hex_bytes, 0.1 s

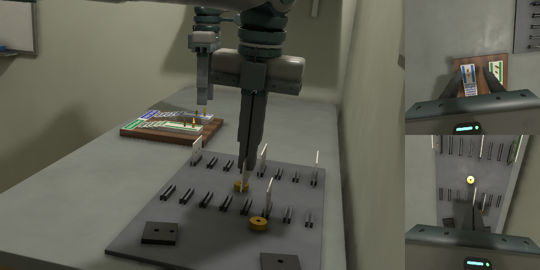R 85 242 649, -1 100 3, 96 2 -30, 1. L 22 250 1111, 3 100 -4, -23 -3 -97, 63. Base. Camera 338, 2 30 95, 100 -6 0

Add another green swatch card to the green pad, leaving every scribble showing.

8BA75B7C08AF8BE8BEFF482A92876375989975482E800800800
